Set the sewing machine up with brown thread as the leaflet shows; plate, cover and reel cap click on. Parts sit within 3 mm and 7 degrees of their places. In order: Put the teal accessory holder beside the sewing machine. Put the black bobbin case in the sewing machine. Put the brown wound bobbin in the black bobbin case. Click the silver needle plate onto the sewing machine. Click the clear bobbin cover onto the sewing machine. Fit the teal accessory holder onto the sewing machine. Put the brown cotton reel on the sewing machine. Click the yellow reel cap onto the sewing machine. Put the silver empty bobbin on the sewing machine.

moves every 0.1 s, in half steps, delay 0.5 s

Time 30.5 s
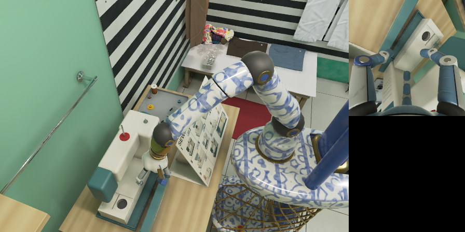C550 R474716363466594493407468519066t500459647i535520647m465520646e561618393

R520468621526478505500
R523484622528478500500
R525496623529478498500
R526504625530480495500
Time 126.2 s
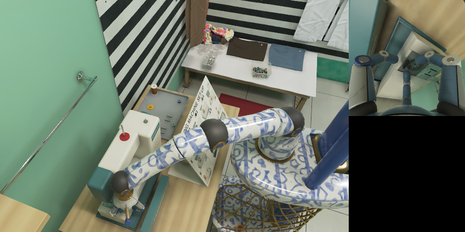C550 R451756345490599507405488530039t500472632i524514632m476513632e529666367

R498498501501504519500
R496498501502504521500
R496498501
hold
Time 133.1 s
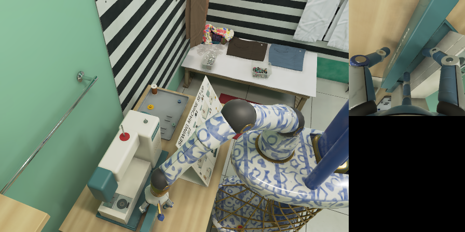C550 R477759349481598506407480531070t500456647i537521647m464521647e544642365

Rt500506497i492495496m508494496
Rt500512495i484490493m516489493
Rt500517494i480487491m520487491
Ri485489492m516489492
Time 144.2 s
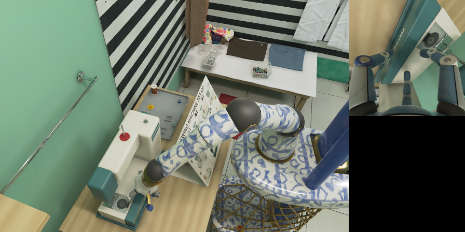C550 R463751358464592513413461530066t500459647i535520646m465521647e546640363

R497500499
R497500497
R498500494t500503499
R497500493
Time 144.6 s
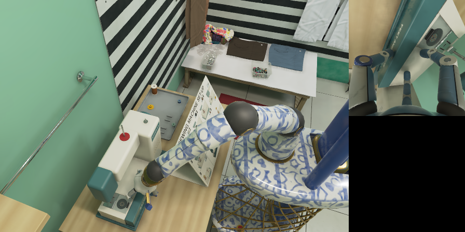C550 R461752360462591513414459530066t500458647i535520646m465521647e545642363

R497500493t500504499
R495500493
hold
R499498498t500504500
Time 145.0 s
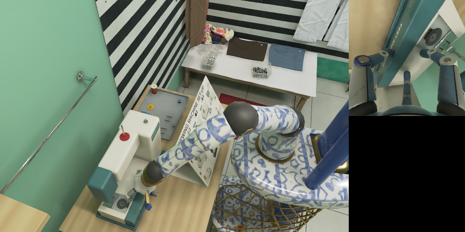C550 R461752359462591513414459530067t500457647i535520646m465521647e545642363

R508492493499500498500
R514480486499500496500
R508462476496500491500
R497448469495500487500t500499500
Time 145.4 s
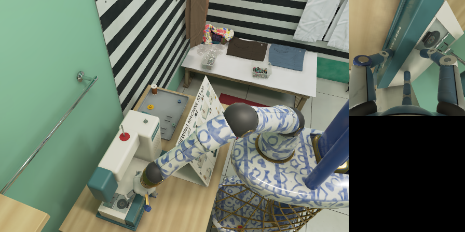C550 R460752358462591513414459530067t500458646i535520646m465521647e545643362

R493454475497500486500t500498500
R494468483498500490500
R497484493
hold
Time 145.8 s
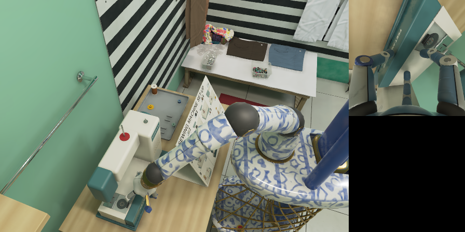C550 R462750356463592513413461530064t500461646i535520646m465521647e546640363

hold
hold
R502502510499506503500t500494500i505503500m495502499
R505502519498514505500t500489500i510506500m490505499
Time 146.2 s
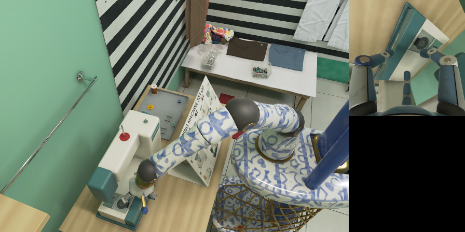C550 R461741351471595511410469531065t500460646i535520646m465521647e545639365

R513502534495524508500t500484500i514508500m486507499
R516502543496532512500t500486500i513508500m487507500
R518504549495534515500m492505500
R518504549495536515500
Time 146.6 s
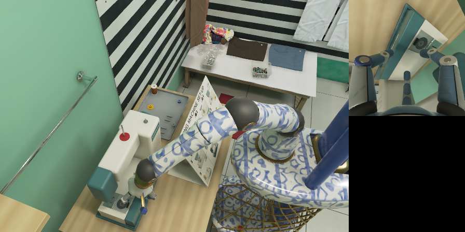C550 R461741352471595511411469532067t500458646i536520646m464521647e546639365

R517504551496536512500
R517504551496536512500
R518506549496536512500
R518512549496534512500
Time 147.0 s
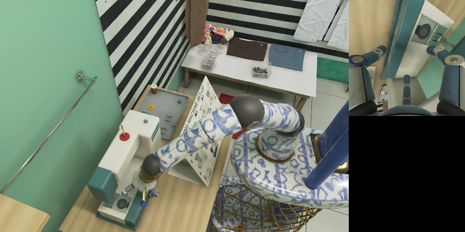C550 R464742360466593514422464551101t500441647i550529646m449529646e549636364

R517524545496530512500
R512536538497524510500
R507544523500514504500
R504548509
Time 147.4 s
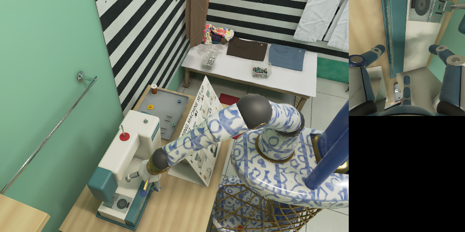C550 R468743371462590519442460571104t500440647i552530646m448530646e553634362

R503538503
R503524501
hold
R500502500
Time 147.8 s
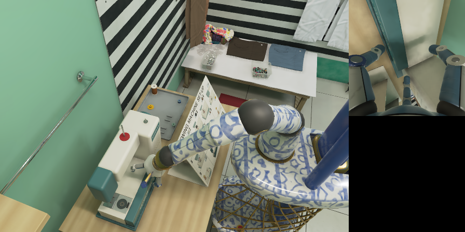C550 R470750379460588524457459581104t500440647i552530646m448530646e552637358

hold
hold
R499500498
R499500496
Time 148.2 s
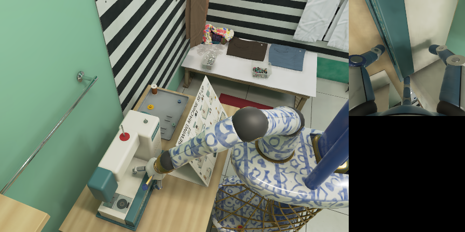C550 R470756379460588524457459581104t500440647i552530646m448530646e550641357

R498500494
R497498493
R497498493
R499500492
R499500492
R499500492
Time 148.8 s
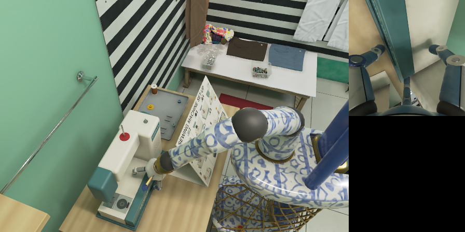C550 R470756378460588524457459580104t500440647i552530646m448530646e550641356

R497500493
R497500493
hold
hold
